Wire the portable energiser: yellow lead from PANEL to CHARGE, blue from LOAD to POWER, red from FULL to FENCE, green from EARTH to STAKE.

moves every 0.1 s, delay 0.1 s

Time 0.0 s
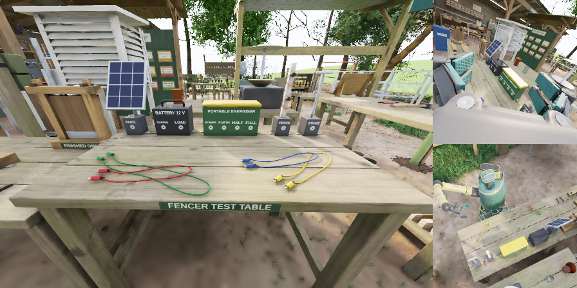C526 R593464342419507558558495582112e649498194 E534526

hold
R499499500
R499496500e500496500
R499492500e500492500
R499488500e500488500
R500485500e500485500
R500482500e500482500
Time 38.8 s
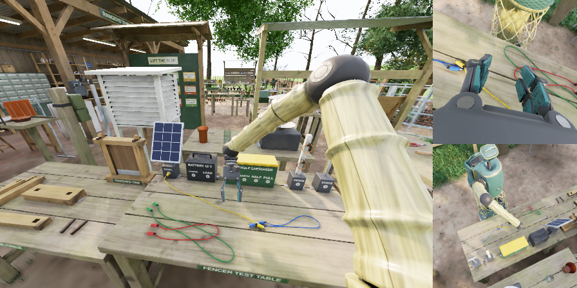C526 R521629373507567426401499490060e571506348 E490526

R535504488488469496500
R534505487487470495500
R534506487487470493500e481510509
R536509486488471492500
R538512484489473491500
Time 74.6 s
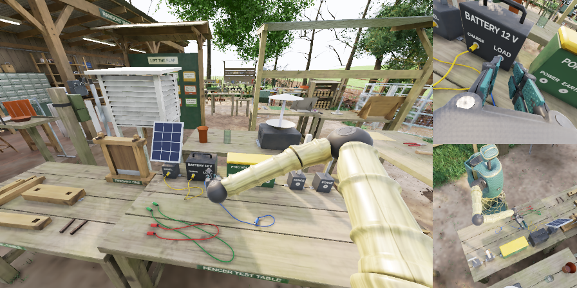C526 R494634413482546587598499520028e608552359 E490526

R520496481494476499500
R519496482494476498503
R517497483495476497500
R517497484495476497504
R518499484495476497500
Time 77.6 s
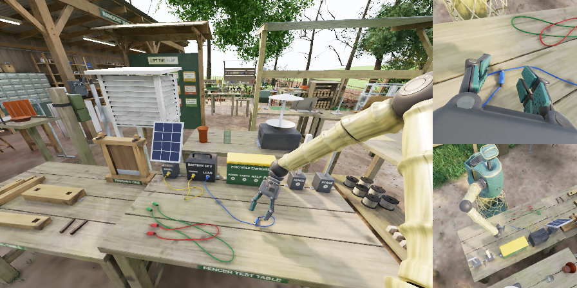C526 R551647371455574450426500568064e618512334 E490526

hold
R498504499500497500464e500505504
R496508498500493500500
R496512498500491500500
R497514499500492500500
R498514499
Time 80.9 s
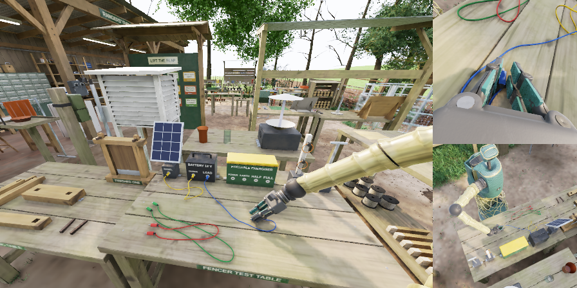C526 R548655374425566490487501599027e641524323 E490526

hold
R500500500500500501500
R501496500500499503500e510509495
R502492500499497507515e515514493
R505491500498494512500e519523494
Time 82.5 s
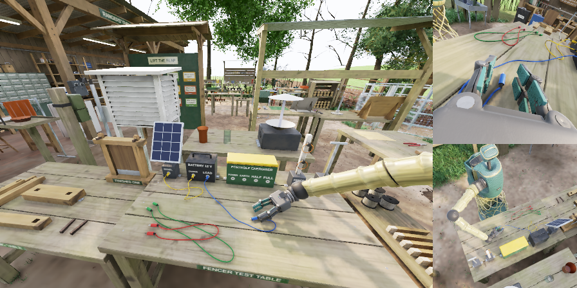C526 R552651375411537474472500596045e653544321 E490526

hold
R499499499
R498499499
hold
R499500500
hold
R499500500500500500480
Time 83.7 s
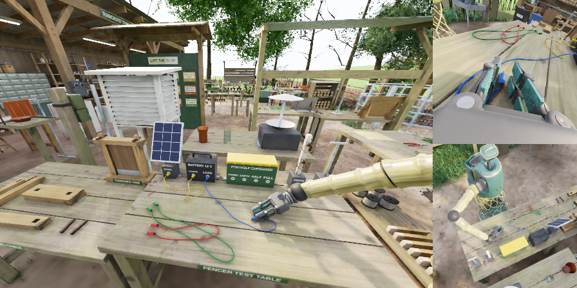C526 R551654375411537475473500596025e653546322 E490526

R499506500
hold
hold
R500504500
hold
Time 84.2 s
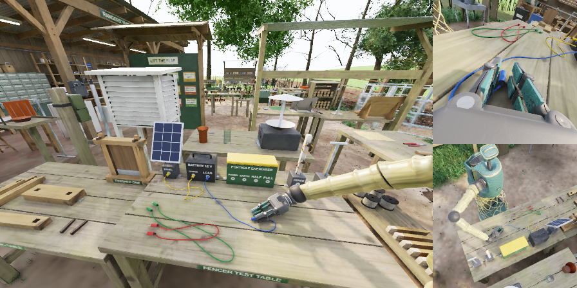C526 R551656375410536475473500596025e653548324 E490526

hold
R500503500
R501502500
hold
R501502500500500499490
R501502500500500499490
R501502500500500499490
R500502499500500499492
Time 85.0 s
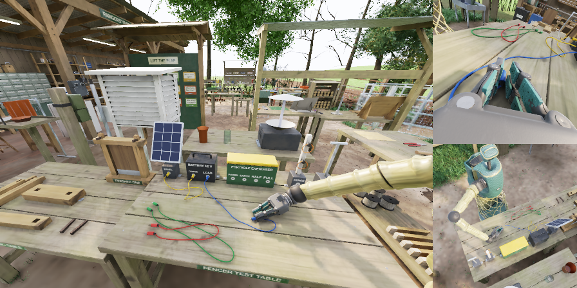C526 R551656375410536475473500596015e653548323 E490526

R500502499500500499492
R500502500500500499493
R500500500500500499493
R499493501500500499493
R497483502500501499500
R491474506500506497500
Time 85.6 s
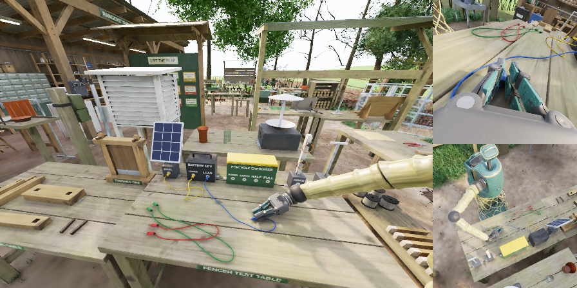C526 R551655375410537475473500596013e653547323 E490526

R486472510501512495500
R484478511501517493500
R485485511501521493500e509486478
R486490511500523493500e510491479
R487492511500523494500
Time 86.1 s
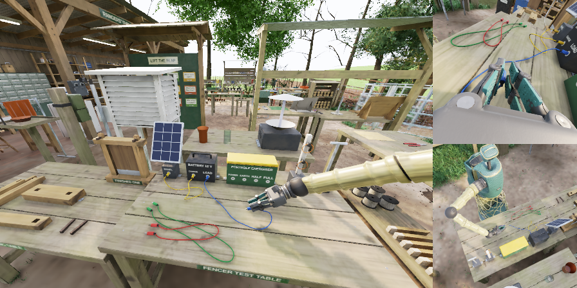C526 R545644380411546497497500600013e655537315 E490526

R488494511499523494500
R488495511499523495500
R488496511499524496500
R488497511499524497500
R489497511499524498500
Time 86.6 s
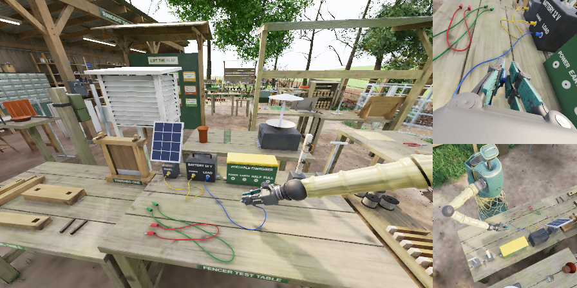C526 R538640387423554533539500592013e659538308 E490526

R490498511500524499500e516547500
R492499512501524500500e509540507
R492499513501524501500e497525517
R491499513502524501500e489515525
R490499513503524501500
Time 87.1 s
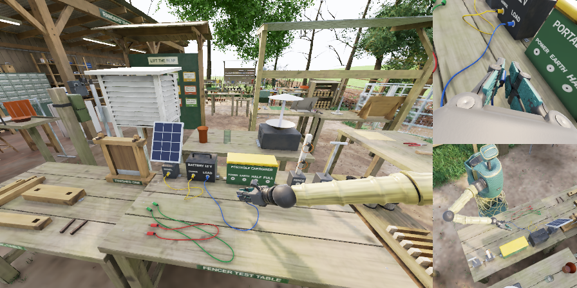C526 R532639393447556564577500564013e662556314 E490526

R490500513504524502500
R490501513504523502500
R490502514505523502500
R490503514506523501500
R489504515507523501500
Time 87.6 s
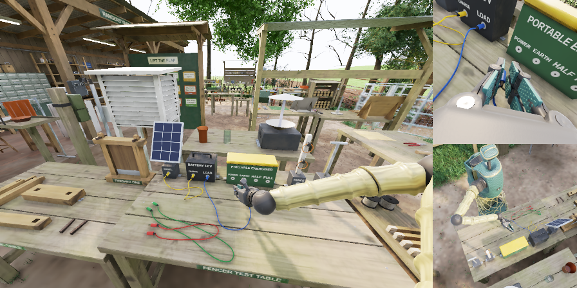C526 R528640400474550582595500530013e649558331 E490526

R489506517508523501500
R489508520508522500500
R490510523508519499500
R493510522505512499500
R496510519502505500500
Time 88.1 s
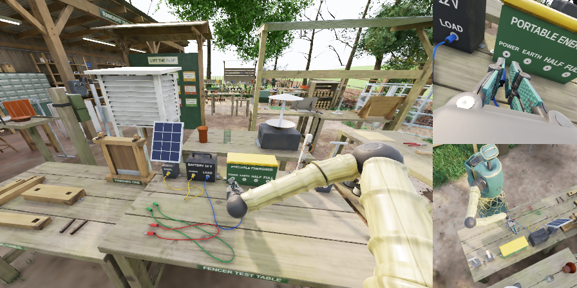C526 R523643409508538592600500491013e624563353 E490526

R499506511
R500502504
hold
hold
hold
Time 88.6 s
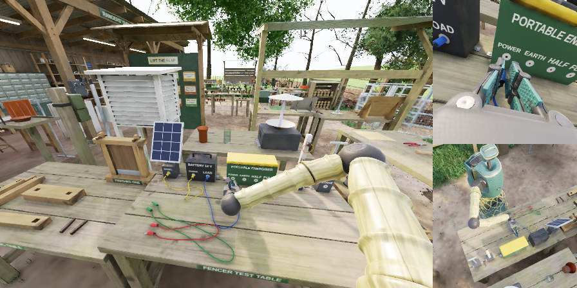C526 R522645415512537592599500487013e620565356 E490526

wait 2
R500500503
R501500506
R501499510500501500500
R502499512500502500500
R501499512500502500500
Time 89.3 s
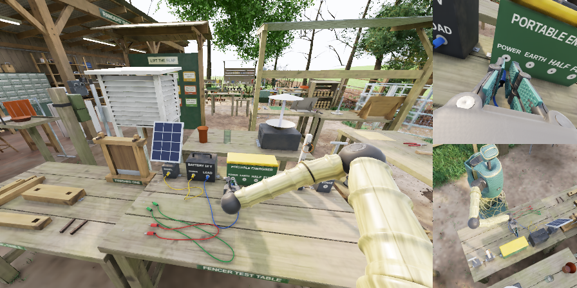C526 R523645417513537592599500486013e620565356 E490526

R501499512501502500500
R502499511501502500500
R502499509
R501499506
R500499504
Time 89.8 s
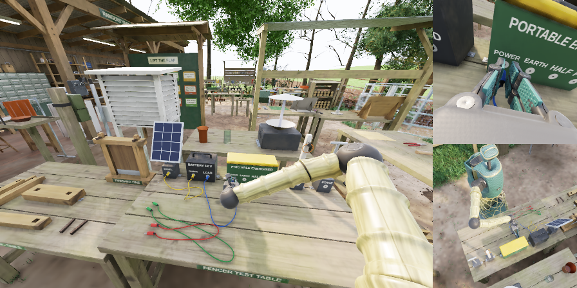C526 R524645424516536592598500483013e619565357 E490526

hold
hold
hold
R500500500
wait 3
R500499501
R500499503
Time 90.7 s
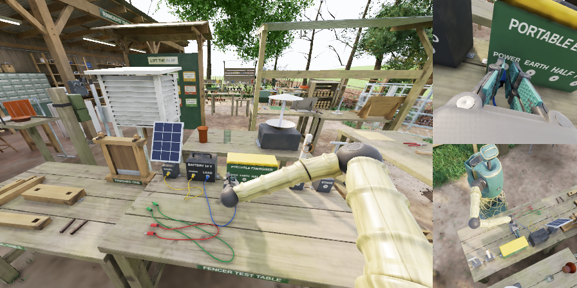C526 R524645425516536592598500483013e619565357 E490526

R500499505
R501499506
R501499506
R501500506
R501500507
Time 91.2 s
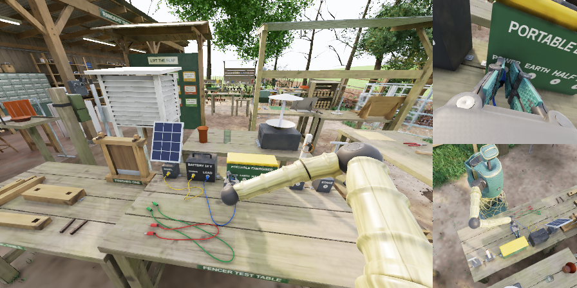C526 R524645427516536592598500483013e619565357 E490526

R501500508
R501500509
R501500510
R501500508
hold
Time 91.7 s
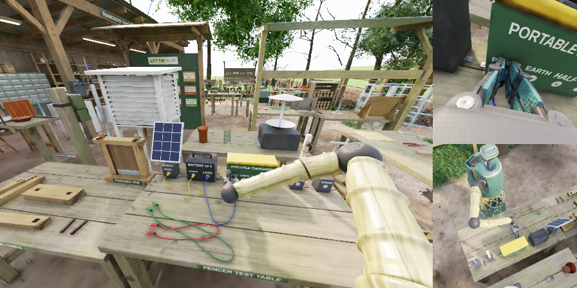C526 R524645430516537591598500483013e619565357 E490526

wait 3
R501500504
R500500502
R500500500
R500499498
hold
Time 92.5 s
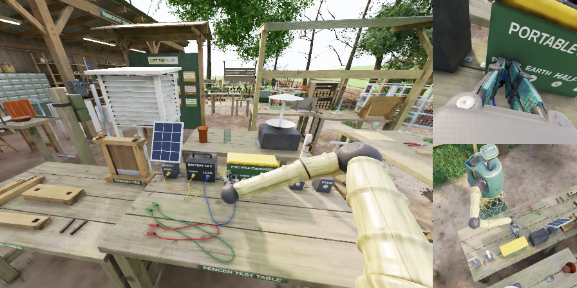C526 R524645429516536592599500483013e619565356 E490526

R499499498
hold
hold
hold
R500499498500501500515
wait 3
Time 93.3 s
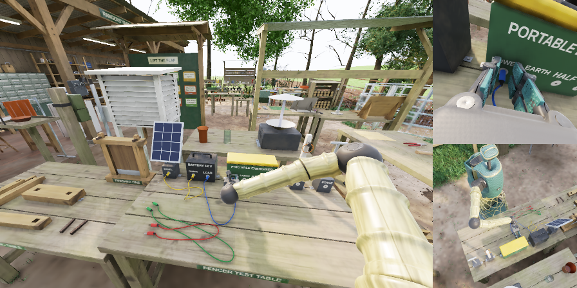C526 R524645429517536592598500482028e618565357 E490526

R497496494
R494490484499499499500
R487483472497496500500
R477478463494491501500
R469480461491487501500
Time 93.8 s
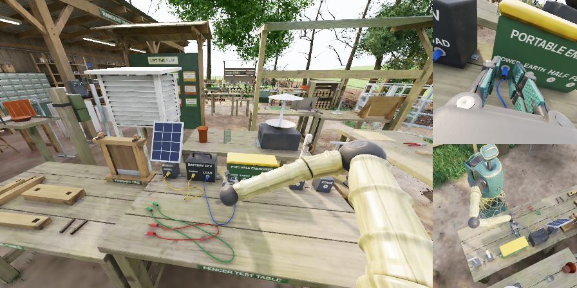C526 R521640420513539591599500486028e619562356 E490526

R464484464490482500500
R462488469489480500500
R463491472489479499500
R463494474491478499504
R462496475492477499500
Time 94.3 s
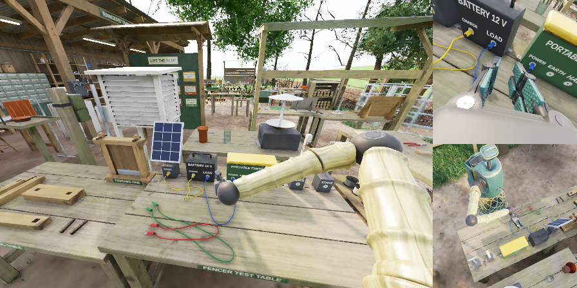C526 R500632401481556581597499524029e622551352 E490526

R461497475493476498509
R460498476495476498500
R460499477497476499506
R460501477498476500500
R461502477500476501507
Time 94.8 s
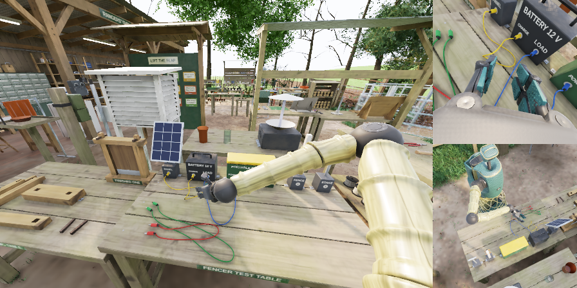C526 R480632388452563561579500562043e617546353 E490526

R461502478501476502500
R461504478502475503506
R462505478503476504500
R462507479503477506505
R463507481503477508500
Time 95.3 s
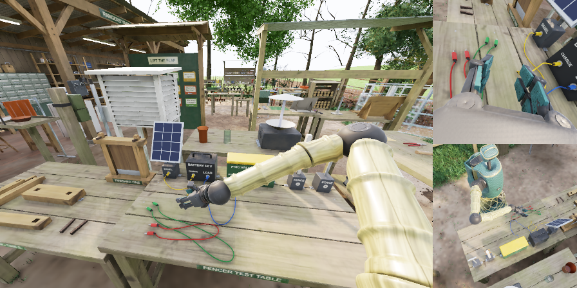C526 R461633377430558541550499587059e612547356 E490526

R463510481503477509503
R463512481503478511500
R463516482503480511500
R464521484502483511500
R469522488501488508500
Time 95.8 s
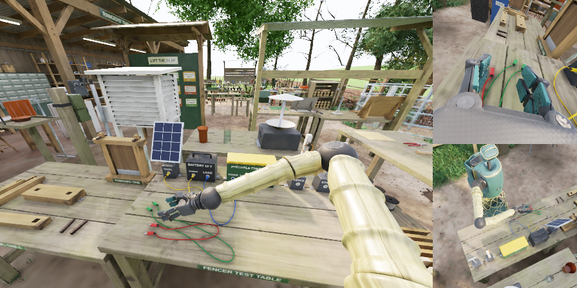C526 R442639367411543512513500599064e606567363 E490526

R478521492500494505500
R488515497
hold
R499502500
hold
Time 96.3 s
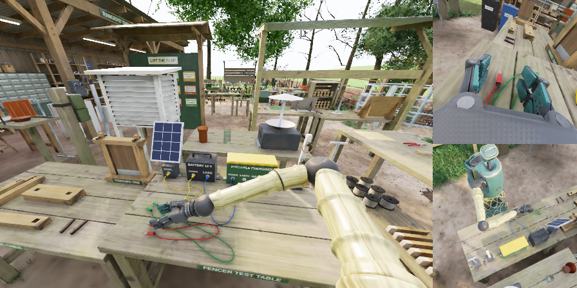C526 R434647364407537505505500600064e601585366 E490526

hold
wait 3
R497503499500499500461
R493506499500497500500
R491510499500496499500
R492512498500497499500
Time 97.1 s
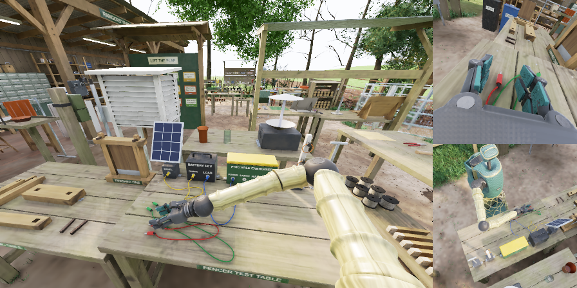C526 R432649364407537502502500600035e598586367 E490526

R495511499
R497510499
R498508499
R499506499
R500503500
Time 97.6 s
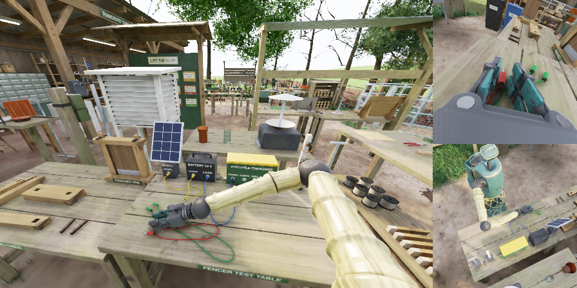C526 R430654363408538500501500600025e596589368 E490526

hold
hold
hold
hold
hold
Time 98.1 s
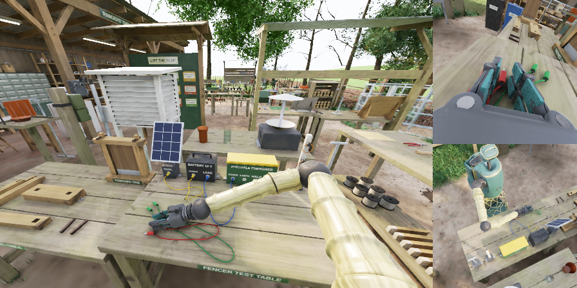C526 R430655363407538501501500600025e596590368 E490526

hold
R500500500
hold
hold
hold
R500500500500500500475
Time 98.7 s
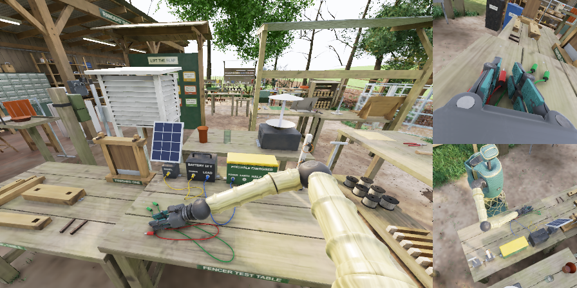C526 R430655363407538501501500600025e596590368 E490526

hold
hold
hold
R501495500
R504486500
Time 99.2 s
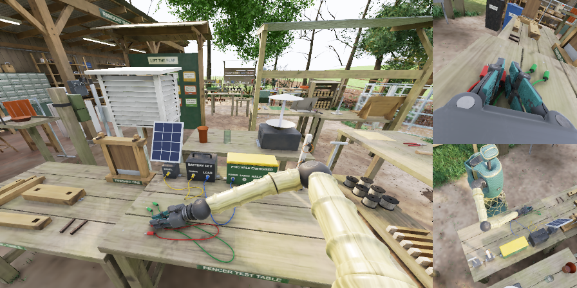C526 R430655363407538501501500600013e596590368 E490526

R513477501
R526471503500501499500
R539471506500505496500
R549475507500510493500
R555479509499515491500
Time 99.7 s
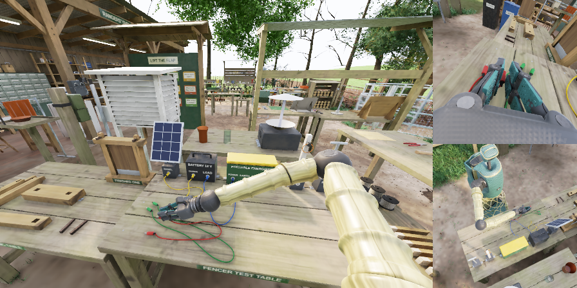C526 R446641366410542508509500600013e610570362 E490526

R557484510498518490500
R558488511497521489500e528446472
R558491511497522490500e526453471
R558493512497522491500e526465471
R559495513496523493500
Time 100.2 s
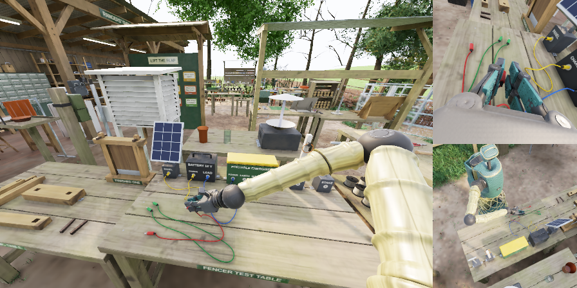C526 R478634372426557536544500590013e628548347 E490526

R560497514496524494500
R560498514497524496500
R560499514499525497500
R560500514500525498500
R560502514501525500500
